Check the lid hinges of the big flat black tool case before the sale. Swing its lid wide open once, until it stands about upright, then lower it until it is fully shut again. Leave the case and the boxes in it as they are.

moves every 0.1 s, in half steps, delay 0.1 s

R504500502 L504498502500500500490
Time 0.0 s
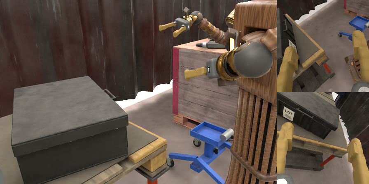C521 R534540561418525448443478579100e644569601 L546553414483539591598500518100e621486356

L495510507495498504500
L481530518491494508500
L461556532484488515500
L443580544476484522500
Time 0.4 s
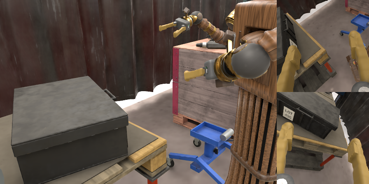C521 R534540561418525448443478579100e644569601 L544557416480542589598505520090e618487357

L425596551468478531500
L412608554461474537500
L404612553456468544500
L399610547453466546500
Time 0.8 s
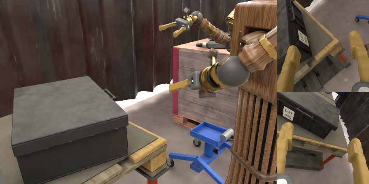C521 R534540561418525448443478579100e644569601 L530573425461552576592527529090e608495358

L400600535450464549500
L401588521447464549500
Re473486517 L403570507447462549500e450670518
L402552494448460550500e449650536
